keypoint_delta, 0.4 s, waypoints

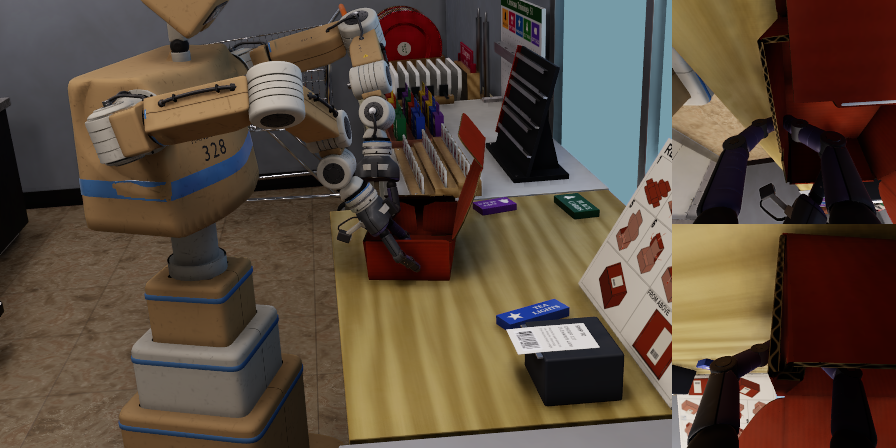R 106 635 1511, 58 81 -9, 17 -1 99, 16, tips 0 -13 143, 0 20 142. L 41 616 1665, -7 94 -34, 98 0 -21, 0, tips 0 4 145, 0 -8 146. Base. Camera 669, -2 34 94, 100 7 0

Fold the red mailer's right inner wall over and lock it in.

R502502500503500513498500482t500520490i500471489 L500502500504501500495501502t500473482i500542467 B500500500
